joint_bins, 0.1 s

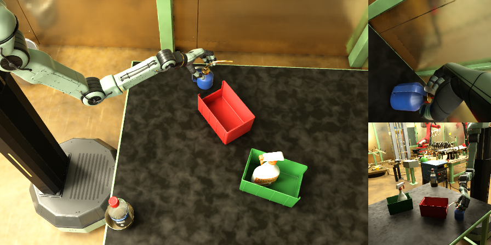R joints -25 24 81 7 -49 -56, 734 318 109, 61 -14 -78, 36 93 11, 57, tips 20 19 148, 27 94 150, 5 95 150, -16 95 145. Torso joints 680. Camera 712 -777 1552, -4 49 -87, 100 6 -1

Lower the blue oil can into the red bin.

128 128 128 128 128 128 121 128 130 128 128 126 128 128 126 128 128 126 128 128
